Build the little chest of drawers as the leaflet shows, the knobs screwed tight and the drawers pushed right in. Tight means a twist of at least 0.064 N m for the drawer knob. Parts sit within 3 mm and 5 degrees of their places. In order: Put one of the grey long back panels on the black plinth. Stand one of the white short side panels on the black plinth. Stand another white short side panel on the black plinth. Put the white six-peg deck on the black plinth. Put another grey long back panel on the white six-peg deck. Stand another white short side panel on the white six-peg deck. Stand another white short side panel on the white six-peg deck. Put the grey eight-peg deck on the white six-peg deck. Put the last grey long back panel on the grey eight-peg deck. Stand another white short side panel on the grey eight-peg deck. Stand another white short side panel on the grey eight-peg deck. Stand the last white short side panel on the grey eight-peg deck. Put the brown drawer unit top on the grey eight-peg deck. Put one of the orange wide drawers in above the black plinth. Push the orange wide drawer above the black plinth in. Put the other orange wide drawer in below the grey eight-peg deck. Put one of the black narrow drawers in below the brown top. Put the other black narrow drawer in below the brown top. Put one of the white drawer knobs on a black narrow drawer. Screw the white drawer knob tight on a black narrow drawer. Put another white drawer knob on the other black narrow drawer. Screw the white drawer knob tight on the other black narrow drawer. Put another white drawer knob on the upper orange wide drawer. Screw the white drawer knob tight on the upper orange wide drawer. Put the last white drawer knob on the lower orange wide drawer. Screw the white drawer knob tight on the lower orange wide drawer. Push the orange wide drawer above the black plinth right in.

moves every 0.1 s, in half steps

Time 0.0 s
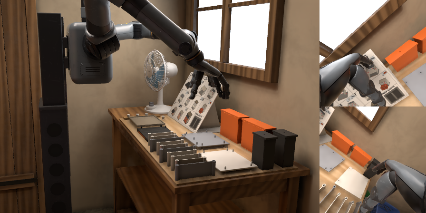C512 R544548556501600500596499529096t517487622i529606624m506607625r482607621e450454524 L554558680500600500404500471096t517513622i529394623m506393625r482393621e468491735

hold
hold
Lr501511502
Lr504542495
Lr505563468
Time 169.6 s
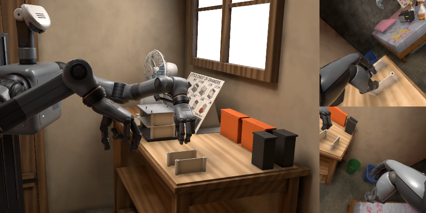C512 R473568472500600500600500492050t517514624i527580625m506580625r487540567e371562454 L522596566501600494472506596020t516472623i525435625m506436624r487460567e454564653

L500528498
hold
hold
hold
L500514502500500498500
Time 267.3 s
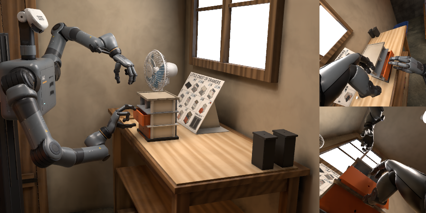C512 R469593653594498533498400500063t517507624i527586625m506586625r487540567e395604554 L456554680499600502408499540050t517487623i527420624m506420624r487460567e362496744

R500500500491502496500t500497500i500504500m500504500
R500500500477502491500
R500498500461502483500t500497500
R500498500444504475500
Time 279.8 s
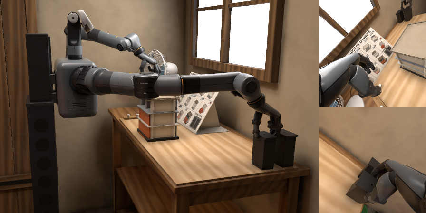C512 R601585562501600500595499531048t517513624i526578625m506578624r487540564e489540555 L486554721499600501401499511050t517487623i527420624m506420624r487460567e377496754

R500472502r500500497
R500448502r500500497
R498440500t501518497r500500497
R498446500
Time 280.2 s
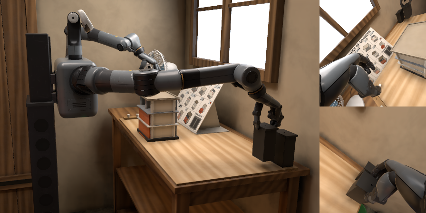C512 R600576562501600500595499531048t517513624i526577625m506577624r487541560e489537555 L486554721499600501401499511050t517487623i527420624m506420624r487460567e377496754

R500468500r500501497
hold
hold
R500498500r500501499
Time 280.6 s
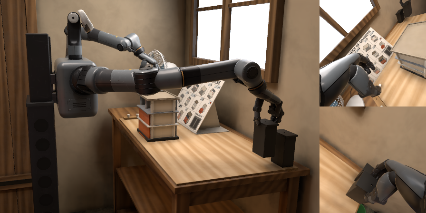C512 R601573562501600500595499531048t517513623i526577625m506577624r487542557e489536556 L486554721499600501401499511050t517487623i527420624m506420624r487460567e377496754

hold
hold
hold
R498498502
hold
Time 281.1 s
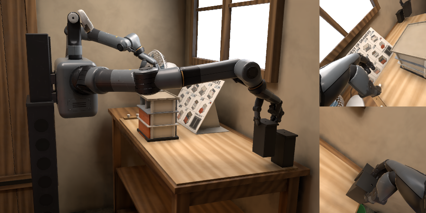C512 R600573562501600500595499531048t517513623i526577625m506577624r486542557e489536556 L486554721499600501401499511050t517487623i527420624m506420624r487460567e377496754

hold
hold
B497500500
B488500500
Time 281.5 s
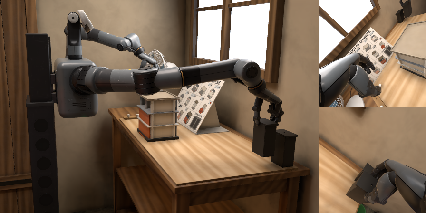C512 R600573562501600500595499531048t517513623i526577625m506577624r486542557e489536555 L486554721499600501401499511050t517487623i527420624m506420624r487460567e377496754

B474500500
B461500500
R491490496 B451500499
B444500499
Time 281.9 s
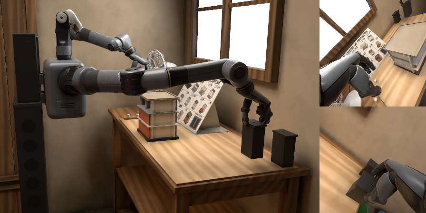C512 R586573557500600500595500531048t517513623i526577625m506577624r486542557e474536551 L471554716499600501401499510050t517487623i527420624m506420624r487460567e362496748

B439500500
B438500501
B439500501
B445500501
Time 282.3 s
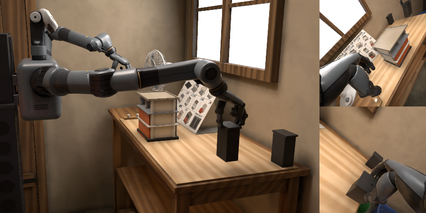C512 R564573550501600500595499531048t517513623i526577625m506577624r486542557e449536542 L449554709499600501401499510050t517487623i527420624m506420624r487460567e337496740

B453500501
B464500501
B476500500
B489500500
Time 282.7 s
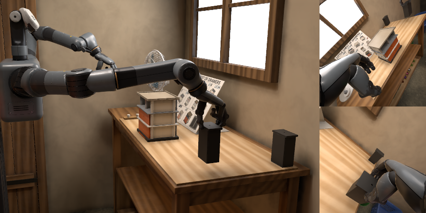C512 R545572544501600500595499531048t517513623i526577625m506577624r486542557e434536537 L430554702499600502401499510050t517487623i527420624m506420624r487460567e321496734

hold
hold
hold
hold
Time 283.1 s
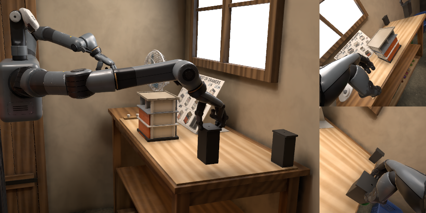C512 R545573543500600500595500531048t517513623i526577625m506577624r486542557e433536536 L430555702499600501401499510050t517487623i527420624m506420624r487460567e321496734

hold
hold
hold
R495494503491498496500
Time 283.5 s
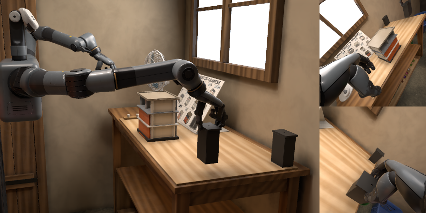C512 R545573544501600500595499531048t517513623i526577625m506577624r486542557e433536536 L430554702499600501401499510050t517487623i527420624m506420624r487460567e321496734

R491488504484496490500
R484484507476496487500
R481482510471496481500
R480484516472496478500
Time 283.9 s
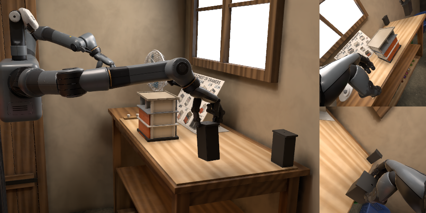C512 R542570544511598483594495534048t517513623i526577625m506577624r486542557e427534529 L430554702499600501401499510050t517487623i527420624m506420624r487460567e321496734

R482486518475496474500
R481488522478496471500
R480490524482498469500
R479492528485498466500
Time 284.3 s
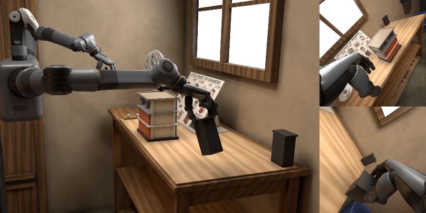C512 R539567548531589467591482538048t517513623i526577625m506577624r486542557e418531522 L430554702499600501401499510050t517487623i527420624m506420624r487460567e321496734

R477496530487498464500
R468500534489498465500
R457500536491498465500
R438506542494500464500
